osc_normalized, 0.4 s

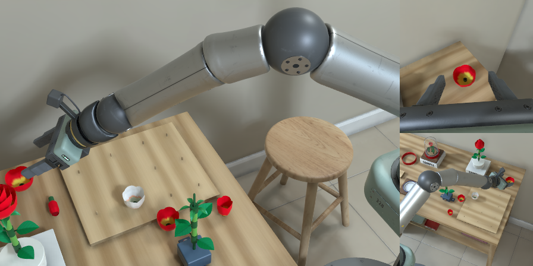R 748 -387 90, 72 -38 -58, -47 -88 0, 76. Base. Camera 759 399 849, -32 -65 -69, -90 43 1

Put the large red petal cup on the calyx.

[0.157, -0.046, -0.152, 0.000, 0.000, 0.000, -0.39, 0.000, 0.000, 0.000]
